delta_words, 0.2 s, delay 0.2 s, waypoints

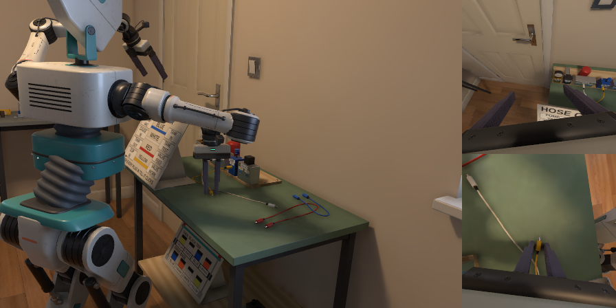R -45 535 1405, 3 99 -14, -98 0 -22, 27. L -327 170 1824, 40 80 45, 75 0 -67, 128. Base. Camera 551, 1 27 96, 100 -5 0

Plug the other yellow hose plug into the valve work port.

R down 2 tipaway 0 close 27 L right 0 tipaway 0 B500500500
